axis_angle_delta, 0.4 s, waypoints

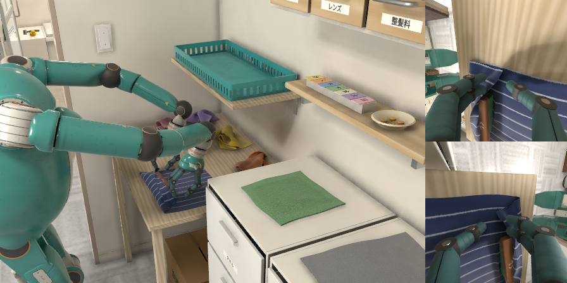R 471 -110 40, -43 -1 -91, -91 1 43, 34, tips 0 -26 145, 12 25 147, -12 25 147. L 470 115 39, -43 0 -90, 90 0 -43, 34, tips 0 26 146, 12 -25 146, -12 -25 147. Base. Camera 87 -1371 868, 34 84 -43, 92 -39 -3

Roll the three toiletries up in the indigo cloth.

right position: -0.8 3.9 3.3; rotation: 0.03 -1.00 0.01 7.3; gripper: 3.4; thumb: 0.0 0.0 0.0; index: 0.0 0.0 0.0; middle: 0.0 0.0 0.0
left position: 3.2 2.5 3.9; rotation: 0.00 -1.00 0.03 13.5; gripper: 4.2; thumb: 0.0 0.3 0.0; index: 0.0 -0.4 0.0; middle: 0.0 -0.4 0.0
base: 0.0 0.0 0.0
